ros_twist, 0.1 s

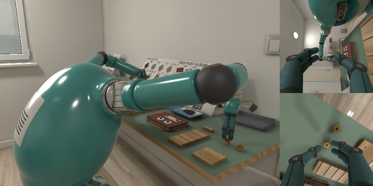R 425 -423 46, 1 1 -100, -88 -48 -2, 24, tips 0 -21 145, 12 20 146, -12 20 146. L 413 131 174, -55 -83 3, 6 -8 -100, 39, tips 0 29 146, 12 -28 146, -12 -28 147. Base. Camera -255 -822 378, 55 80 -24, 83 -56 0

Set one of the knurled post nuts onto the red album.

right_twist: {linear: {x: -0.003, y: 0.000, z: -0.046}, angular: {x: 0.00, y: 0.00, z: 0.00}}
right_gripper: {position: 0.027}
right_thumb: {thumb_x: 0.000, thumb_y: 0.000, thumb_z: 0.000}
right_index: {index_x: 0.000, index_y: 0.000, index_z: 0.000}
right_middle: {middle_x: 0.000, middle_y: 0.000, middle_z: 0.000}
left_twist: {linear: {x: 0.000, y: 0.000, z: 0.000}, angular: {x: 0.00, y: 0.00, z: 0.00}}
left_gripper: {position: 0.039}
left_thumb: {thumb_x: 0.000, thumb_y: 0.000, thumb_z: 0.000}
left_index: {index_x: 0.000, index_y: 0.000, index_z: 0.000}
left_middle: {middle_x: 0.000, middle_y: 0.000, middle_z: 0.000}
cmd_vel: {linear: {x: 0.000, y: 0.000}, angular: {z: 0.00}}
